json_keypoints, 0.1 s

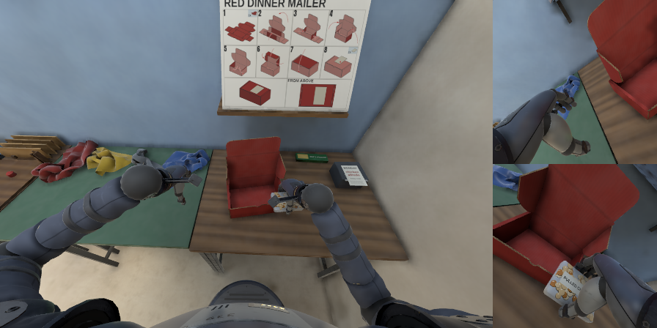R 435 -140 990, 0 0 -100, 99 15 0, 73, tips 15 1 126, 21 92 127, 4 87 126, -12 88 122, -28 90 109. L 429 211 1068, 0 0 -100, -100 -6 0, 73, tips 15 -3 125, 21 -91 126, 4 -90 125, -12 -91 122, -28 -91 109. Base. Head 1 49. Camera 128 1 1544, 66 1 -75, 1 -100 0
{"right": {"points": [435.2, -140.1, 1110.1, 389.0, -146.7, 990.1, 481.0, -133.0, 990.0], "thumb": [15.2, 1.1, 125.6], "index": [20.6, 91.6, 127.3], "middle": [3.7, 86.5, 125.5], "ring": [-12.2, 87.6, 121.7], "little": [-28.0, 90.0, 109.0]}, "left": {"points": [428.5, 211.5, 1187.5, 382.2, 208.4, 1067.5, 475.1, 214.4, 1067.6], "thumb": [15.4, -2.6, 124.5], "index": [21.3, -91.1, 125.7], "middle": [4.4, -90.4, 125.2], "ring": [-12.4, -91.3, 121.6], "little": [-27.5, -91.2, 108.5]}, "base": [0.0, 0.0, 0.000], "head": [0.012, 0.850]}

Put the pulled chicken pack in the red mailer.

{"right": {"points": [432.8, -84.0, 1111.2, 393.6, -89.6, 991.3, 471.0, -77.9, 991.0], "thumb": [14.7, 9.8, 126.4], "middle": [4.4, 77.8, 124.3], "ring": [-12.2, 88.0, 121.7], "little": [-28.0, 89.9, 109.3]}, "left": {"points": [428.5, 211.7, 1187.5, 382.6, 208.5, 1067.4, 474.8, 214.4, 1067.6], "thumb": [15.4, -2.7, 124.5], "ring": [-12.3, -91.3, 121.9], "little": [-27.7, -91.9, 108.0]}, "head": [0.009, 0.850]}
